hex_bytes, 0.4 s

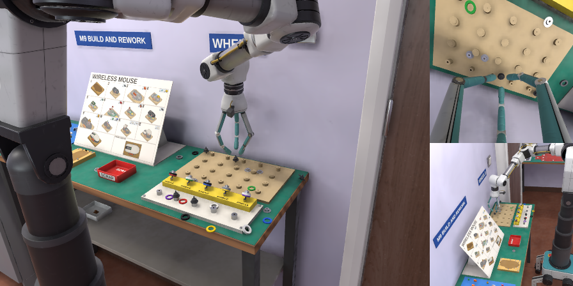R 45 486 1045, 0 100 9, -76 -5 65, 29, tips 0 -21 199, 18 10 200, -18 10 199. Camera 545, -2 40 92, 100 5 0

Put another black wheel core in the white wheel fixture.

8037F88838127F57FDD56800800800800800800800800800
